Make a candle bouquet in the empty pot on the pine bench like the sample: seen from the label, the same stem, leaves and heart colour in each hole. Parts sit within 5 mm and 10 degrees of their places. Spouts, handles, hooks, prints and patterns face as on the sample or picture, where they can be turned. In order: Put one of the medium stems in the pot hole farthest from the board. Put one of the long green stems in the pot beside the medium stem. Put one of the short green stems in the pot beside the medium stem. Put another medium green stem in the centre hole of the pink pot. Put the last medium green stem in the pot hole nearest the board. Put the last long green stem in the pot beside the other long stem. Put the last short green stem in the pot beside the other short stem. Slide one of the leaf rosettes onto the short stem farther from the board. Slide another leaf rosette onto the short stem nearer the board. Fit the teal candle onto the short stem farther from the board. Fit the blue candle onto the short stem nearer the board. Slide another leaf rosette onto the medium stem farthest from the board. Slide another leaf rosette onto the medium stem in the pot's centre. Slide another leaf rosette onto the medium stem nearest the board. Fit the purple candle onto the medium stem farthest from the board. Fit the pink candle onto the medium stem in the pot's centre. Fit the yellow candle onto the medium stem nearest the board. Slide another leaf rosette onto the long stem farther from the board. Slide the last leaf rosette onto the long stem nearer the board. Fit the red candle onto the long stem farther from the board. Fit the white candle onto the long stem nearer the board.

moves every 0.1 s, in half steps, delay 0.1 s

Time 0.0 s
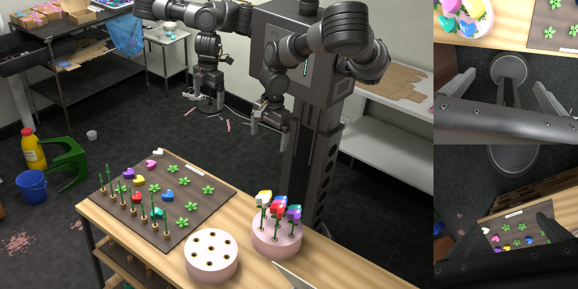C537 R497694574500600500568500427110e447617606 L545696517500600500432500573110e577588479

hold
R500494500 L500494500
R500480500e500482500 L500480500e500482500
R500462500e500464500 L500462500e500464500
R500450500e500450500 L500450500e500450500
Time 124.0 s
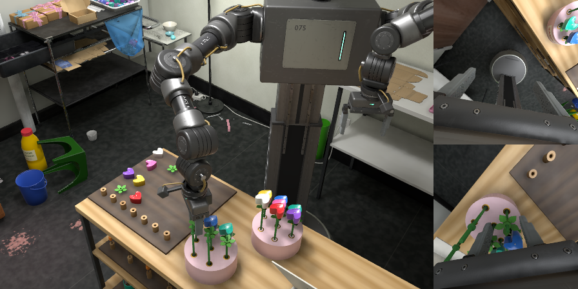C537 R489726456500600500468500595051e472632509 L614682508500600500400500508110e663574502

R500482500
R500466500
R498454506
R482448525500502500500
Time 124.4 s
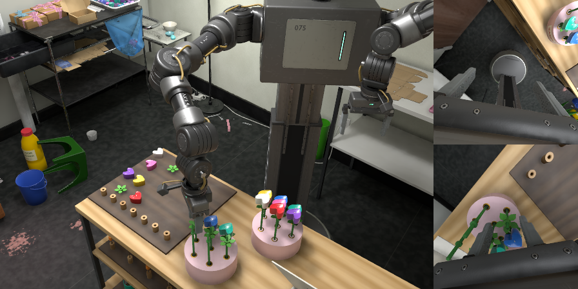C537 R489722456500600500468500595051e471628510 L614682508500600500400500508110e663574502

R462454554
R439478584500504500500
R424502606501504498500e403492589
R416522615501504498500e403504600
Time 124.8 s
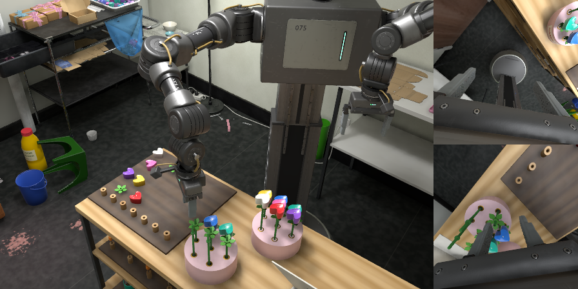C537 R481715467500600500469500595051e456624522 L614682508500600500400500508110e663574502

R416528615500504500500e412508603
R420532612502506501500
R421536613
R420536611500504500500
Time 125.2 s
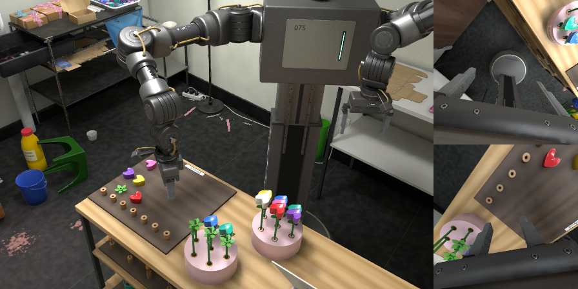C537 R464721490500600500473500596051e440627542 L613682508500600500400500508110e663574502

R419534614500504500500
R417534614500506500500
R420534612
R419536614500506500500
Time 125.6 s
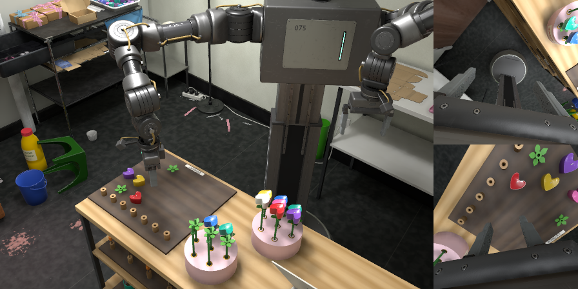C537 R448728512500600500476500597051e431630565 L614682508500600500400500508110e663574502

R420536611500506500500
R423542609
R424550606502504501500
R437554589
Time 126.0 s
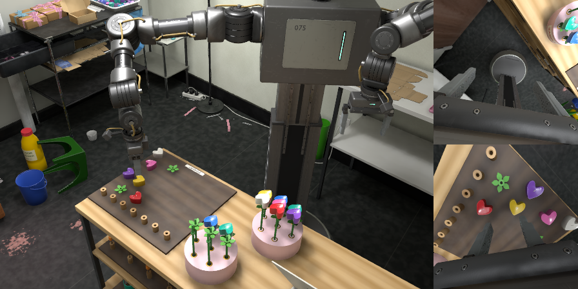C537 R435734531500600500478500598051e428632582 L614682508500600500400500508110e663574502

R450556567500504500500
R471550540
R486538518
R496520505
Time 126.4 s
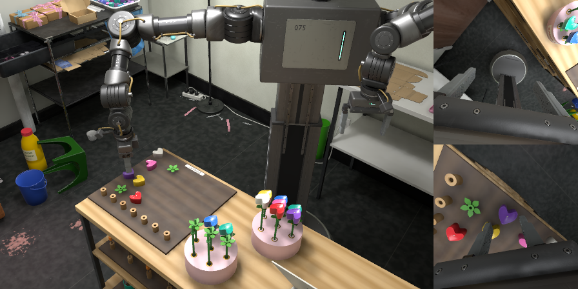C537 R424745545500600500481500598051e428633590 L613682508500600500400500508110e663574502

hold
hold
hold
R502520501
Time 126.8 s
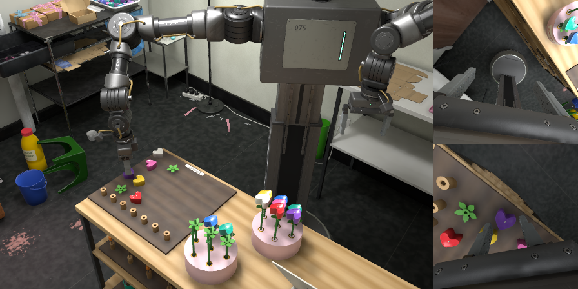C537 R424748546500600500481500598051e428634589 L614682508500600500400500508110e663574502

R502538501500498500500
R502540501
R501524498
hold
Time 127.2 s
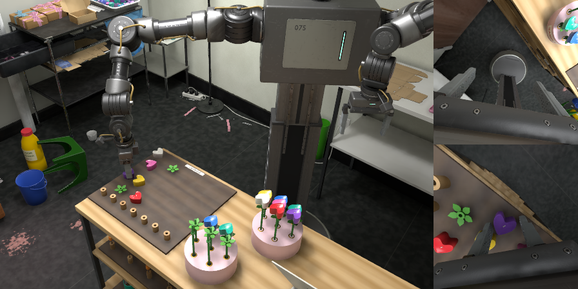C537 R424753546500600500480500598051e428636585 L614682508500600500400500508110e663574502

R501502503
hold
R500500500500500500483
hold
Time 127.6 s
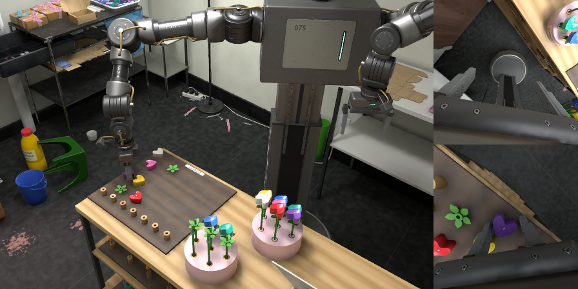C537 R424755546500600500480500598051e428636584 L614682508500600500400500508110e663574502

hold
hold
hold
hold
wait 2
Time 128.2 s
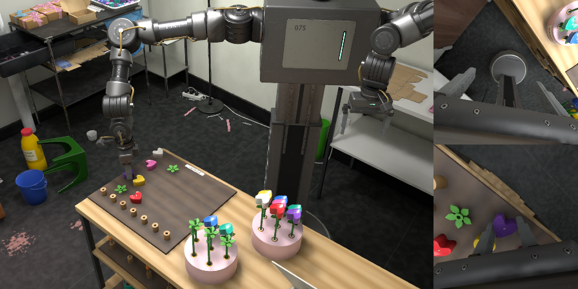C537 R424755546500600500480500598039e428636584 L614682508500600500400500508110e663574502

R502472501
R503444499
R511410487500496500500
R527396470500490500500
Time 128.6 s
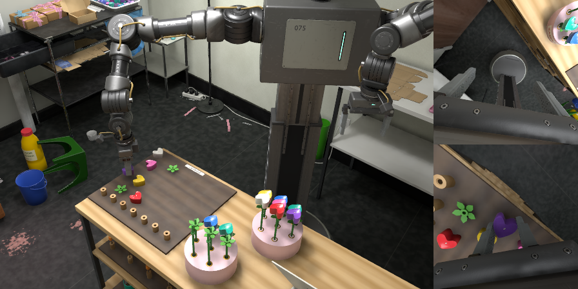C537 R424745545500600500479500598039e428633590 L613682508500600500400500508110e663574502

R549398442500480500500
R565418420502470501500
R577440401502462501500
R585458393502458501500
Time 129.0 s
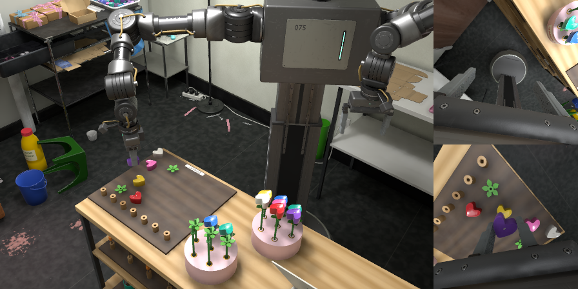C537 R436728531500600500462500592039e428632585 L614682508500600500400500508110e663574502

R588470390501456498500
R589476393501456498500
R589478393500456500500
R590478391500456500500
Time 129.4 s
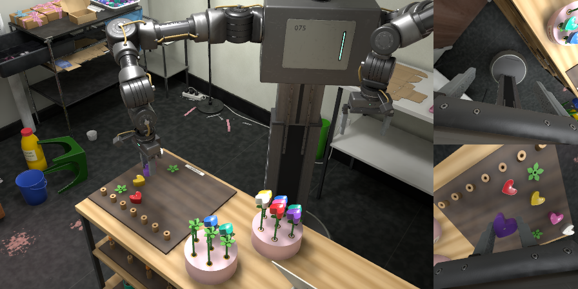C537 R453723510500600500436500577039e432631562 L614682508500600500400500508110e663574502

R590478391500456500500e548488377 Le500500500
R592478392500456500500e559474377
R589478393498456499500e568462381 Le500500500
R589478393498456499500e579460387
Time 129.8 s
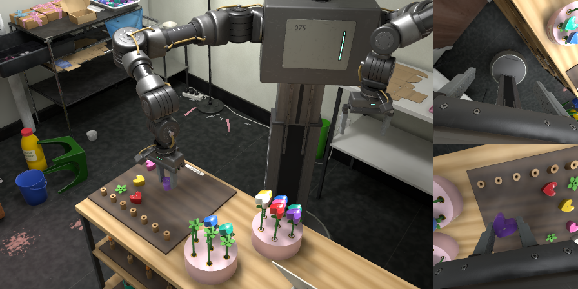C537 R471719489500600500416500555039e443627538 L614682508500600500400500508110e662574502

R587478392498456499500e587466392
R587478392500456500500
R587476392500458500500
R589480393500456500500
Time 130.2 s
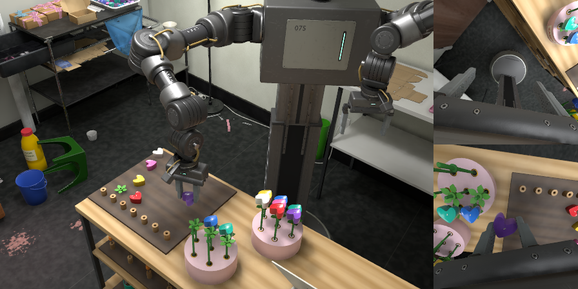C537 R488715468500600501404500527039e462622517 L614682508500600500400500508110e663574502

R588484395498456499500
R586488396498458499500
R576498410498464499500
R564506424499472502500
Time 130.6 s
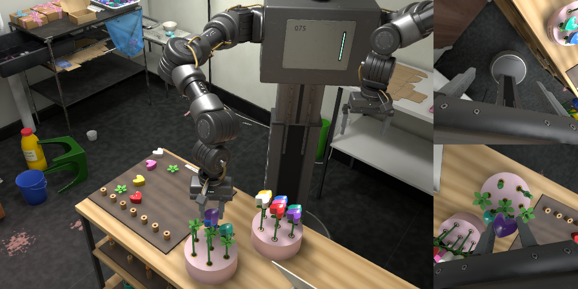C537 R505712448501600500400501500039e486622502 L614682508500600500400500508110e663574502

R539516449499482502500
R522520472497490501500
R506516490498496499500
hold
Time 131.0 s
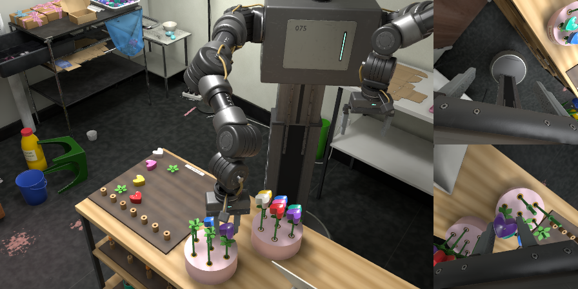C537 R511716441500600500400500490039e498625498 L614682508500600500400500508110e663574502

hold
hold
hold
R500506500
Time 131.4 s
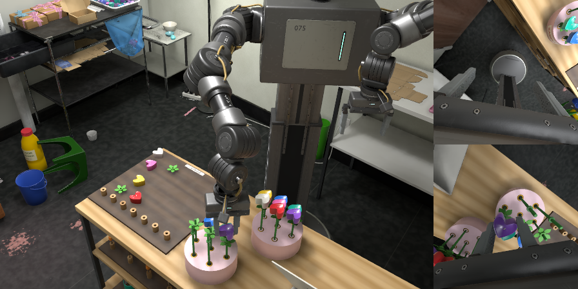C537 R510716441500600500400500490039e498626498 L614682508500600500400500508110e663574502

R497514501500498500500
R497520503
R497522501
R500524500
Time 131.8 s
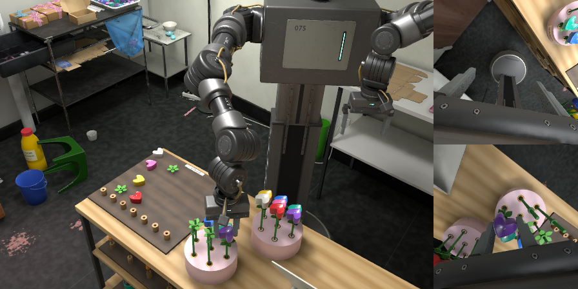C537 R510719441500600500401500490039e498628498 L614682508500600500400500508110e663574502

R502526501
R502520501
hold
hold
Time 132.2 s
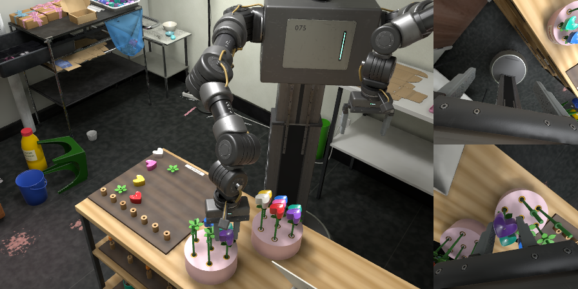C537 R510721441500600499401500490039e499629498 L614682508500600500400500508110e663574502

hold
R497506501502500501510
R498502499
R498500499
hold
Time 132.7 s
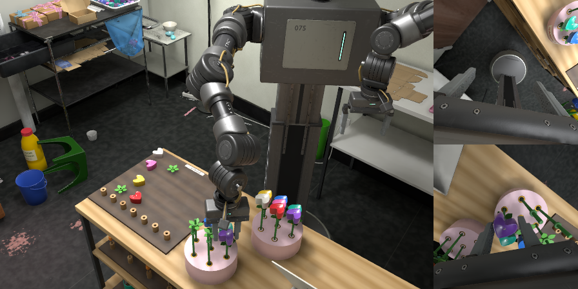C537 R510721441500600500401500489049e499630498 L614682508500600500400500508110e663574502

R499498502
hold
hold
hold
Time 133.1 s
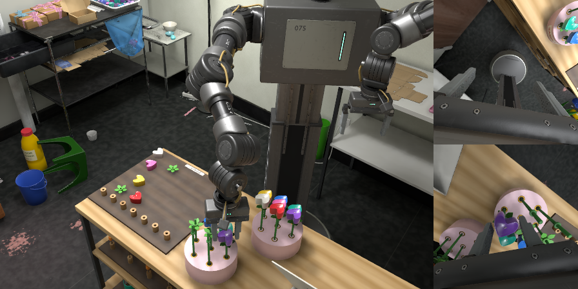C537 R510721441500600500401500490049e499629498 L614682508500600500400500508110e663574502

hold
hold
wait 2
R499500502
hold
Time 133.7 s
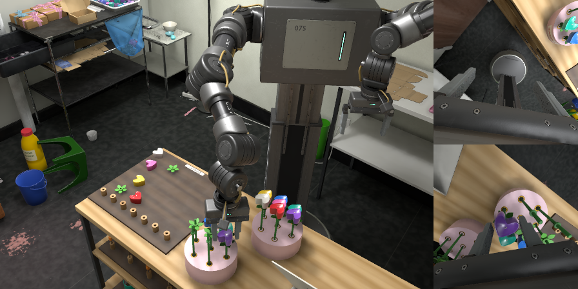C537 R510721441500600500401500490049e499629498 L614682508500600500400500508110e663574502

hold
hold
R500476500
R498454506
R485442528
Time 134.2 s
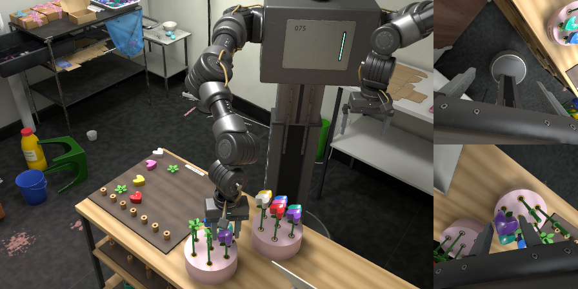C537 R510717441500600500401500490049e497626498 L614682508500600500400500508110e663574502

R465452562500498500500
R443476596
R430502619501496498500
R426526630501494498500
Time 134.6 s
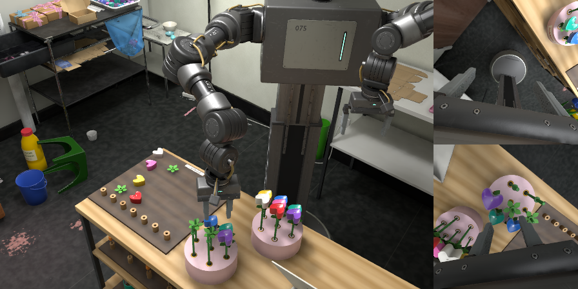C537 R501712457499600500401499488049e475620508 L614682508500600500400500508110e663574502

R426534628501494498500
R428538629502496501500
R428538631502496501500
R429538631502494501500
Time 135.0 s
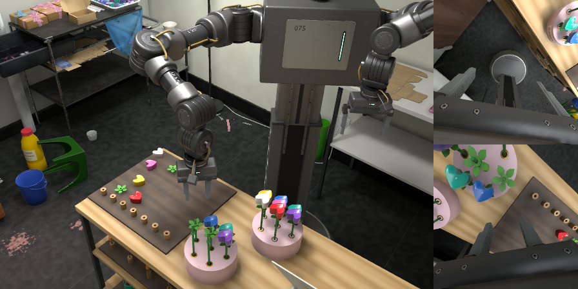C537 R486719482499600500401499485049e453623525 L614682508500600500400500508110e663574502

R428538631501494498500e420518606
R428538631501494498500
R426536630
R428536629502496501500
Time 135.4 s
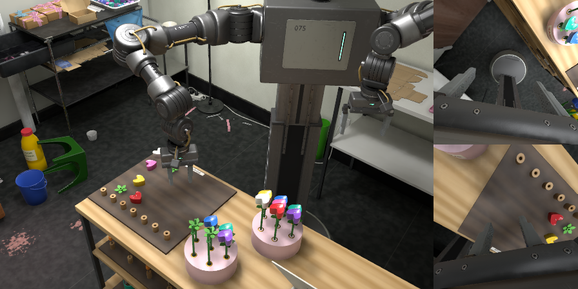C537 R472726508500600500402500481049e437627548 L613682508500600500400500508110e663574502

R429536627502494501500
R431538628
R429538627500496500500
R429542627500496500500
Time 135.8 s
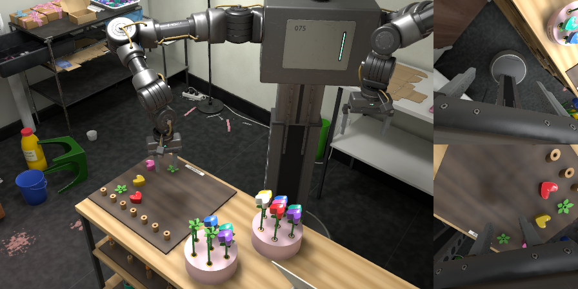C537 R458734532500600500402500478049e429632575 L614682508500600500400500508110e663574502

R431544621500494500500
R438548609
R450548590500496500500
R466544560
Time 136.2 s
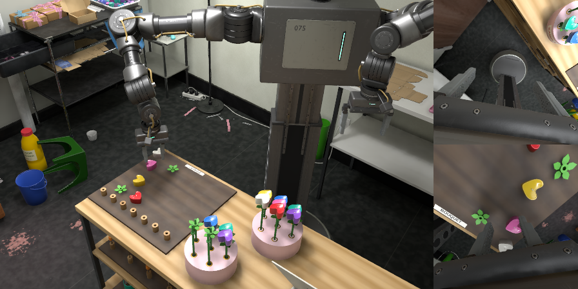C537 R446743554500600500403500475049e428633597 L614682508500600500400500508110e663574502

R481534531e499498504
R494520510
hold
hold
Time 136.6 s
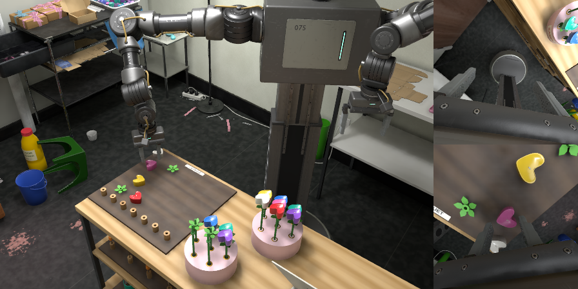C537 R443748558500600500403501474049e428633598 L614682508500600500400500508110e663574502

hold
hold
hold
hold
R501500498
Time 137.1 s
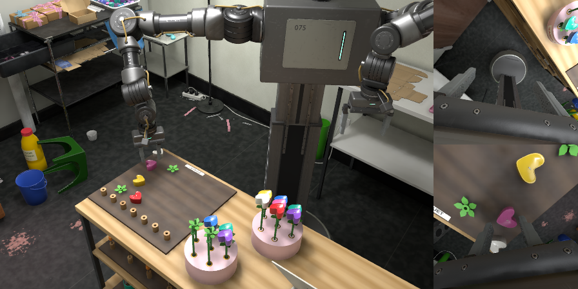C537 R443748558500600500403500474049e428633598 L614682508500600500400500508110e663574502

R501500498
hold
hold
R500520500
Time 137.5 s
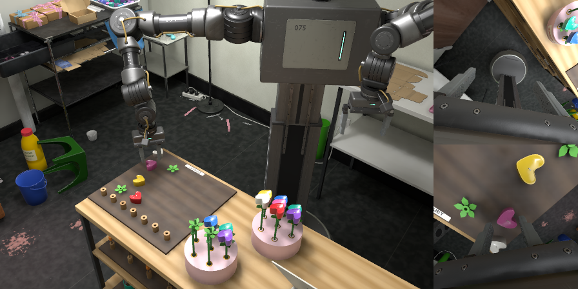C537 R443748558500600500403500474049e428633597 L614682508500600500400500508110e663574502

R501540498
R500540500
R500524500
R502508501
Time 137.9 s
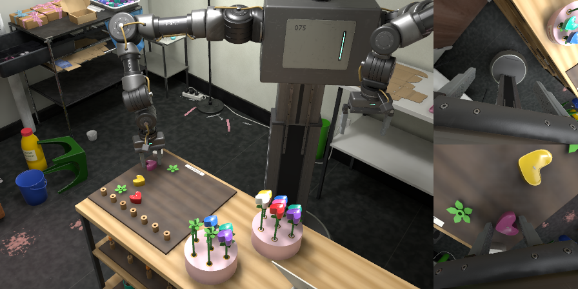C537 R443754557500600500403501474049e428635592 L614682508500600500400500508110e663574502

hold
hold
R500500500499500502482
hold
